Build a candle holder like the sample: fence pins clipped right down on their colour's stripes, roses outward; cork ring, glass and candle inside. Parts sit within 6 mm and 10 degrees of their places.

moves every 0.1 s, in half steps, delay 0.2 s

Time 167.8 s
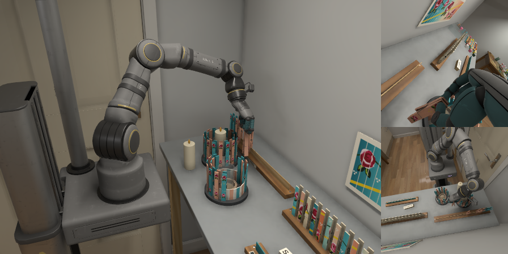C525 R548616488501600501522500402000t516530590i515547591m505538553e471547480

R451514444500606502500e526516501
R457512445500588502500e517506497
R466510451500562502500
R480506464502536502500
hold
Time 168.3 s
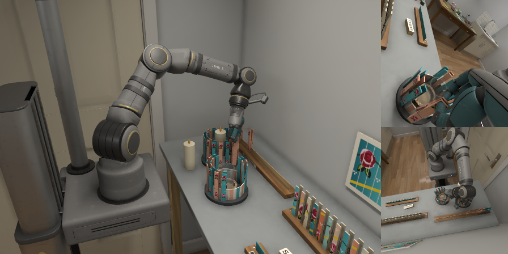C525 R538619478501600500451500413000t516530590i515547591m505538553e476551481

R498500491500506500500
hold
hold
R500500498
R503502496
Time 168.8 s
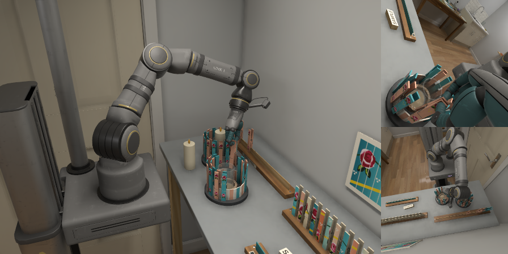C525 R537619475500600500441500419000t516530590i515547591m505538553e477550480

R507506495
R509512494
R511522494
R509532494
R507542495
R505544495
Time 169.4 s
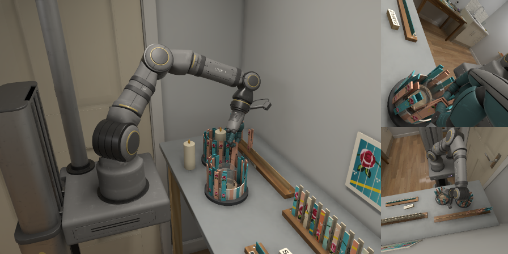C525 R538621474500600500441500419000t516530590i515547591m505538553e478551480

R503544496
R501538496
R500528498
R500518498
hold
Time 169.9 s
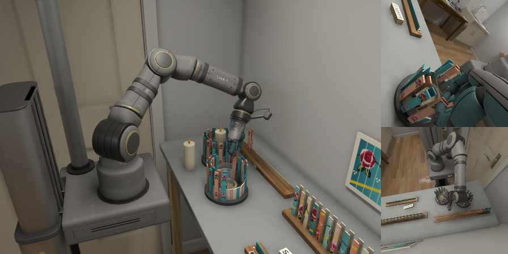C525 R539630473500600500441500419000t516530590i515547591m505538553e480555482

hold
hold
Rt501513493i503488492m500500499
Rt500506498i501494497
Rt500499500i500501500m500500501
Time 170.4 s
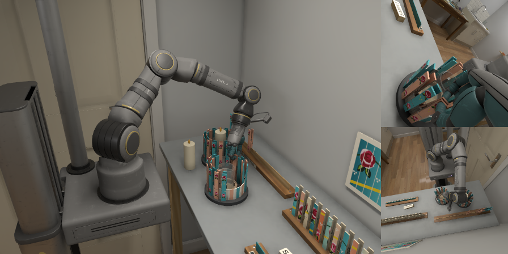C525 R539632473500600500442500419000t516530590i515547591m505538553e480556483

Rm500500501
Rt500500499i500500499
R500498498t500500499i500500499
R500484498t501498499i500502499
R500468498t499492500i499509499m500499504
R502452502500490500500t499491500i499510499m500499506
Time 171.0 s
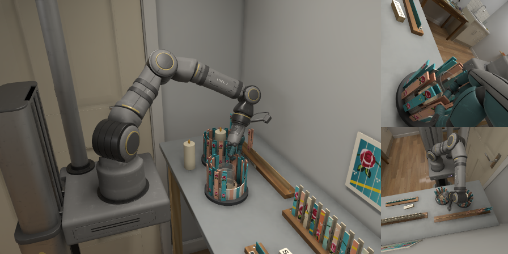C525 R538632473500600500442500419005t515526590i515551592m505538554e480556483

R503446507500478500500t498494501i499507500m500499506
R508444522500452500500t500499500i500502500m500500505
R514448535500428500500t500502500i500499500
R521456551500408500500
R527468562500396500500
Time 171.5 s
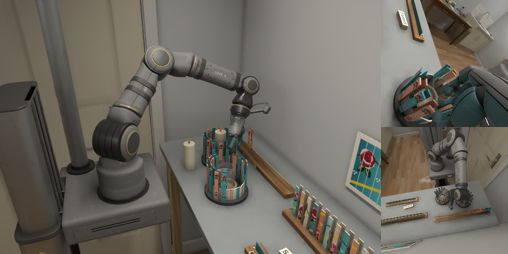C525 R539623474501600500450500413018t514518591i514560591m505536560e477552481

R534482569500392500500
R537492574500390500500
R541500577500390500500
R543502577500390500500
R544502579500390500500
